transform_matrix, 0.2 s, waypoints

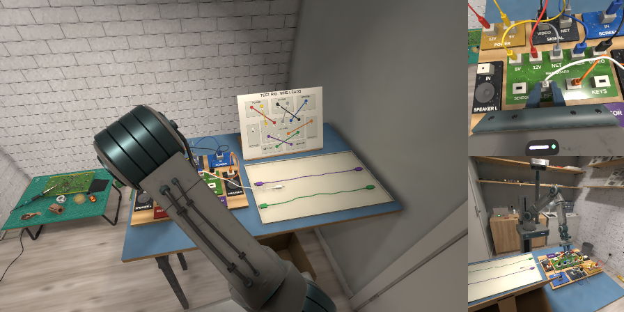R 591 172 864, 56 -5 -82, -9 -100 -1, 21. Base. Head -16 43. Camera 4 127 1550, 70 -20 -68, -28 -96 0
matrix: 0.820 -0.091 0.565 0.591 -0.078 -0.996 -0.047 0.172 0.567 -0.006 -0.824 0.864; gripper: 0.021
base: 0.000 0.000 0.000
head: -0.281 0.747

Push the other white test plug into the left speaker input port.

matrix: 0.822 -0.088 0.563 0.591 -0.074 -0.996 -0.048 0.172 0.565 -0.002 -0.825 0.864
